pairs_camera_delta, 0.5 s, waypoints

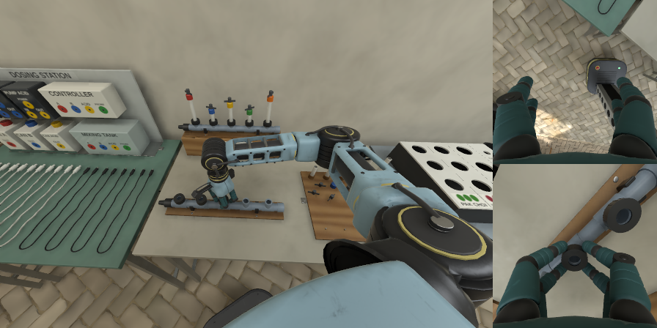R -82 126 594, 0 68 73, -66 -55 51, 19, tips 19 -17 131, 19 18 131, -19 17 131, -19 -19 131. L -462 237 218, 0 68 73, 87 -36 34, 112, tips 19 66 131, 19 -66 131, -19 -66 131, -19 66 131. Base. Head -29 47. Camera 1389, 0 -68 -73

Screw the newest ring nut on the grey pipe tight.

R: position x=+0 y=+0 z=+0 rotation rx=-0.2 ry=+11.5 rz=+12.8 grip=-19 thumb thumb_x=+0 thumb_y=+15 thumb_z=-6 index index_x=+0 index_y=-24 index_z=-11 middle middle_x=+0 middle_y=-23 middle_z=-11 ring ring_x=+0 ring_y=+25 ring_z=-11 | L: position x=+0 y=+0 z=+0 rotation rx=+0.0 ry=+0.0 rz=+0.0 | base forward=+0 left=+0 turn_left=+0.0 | head pan=+0.1 tilt=+0.0
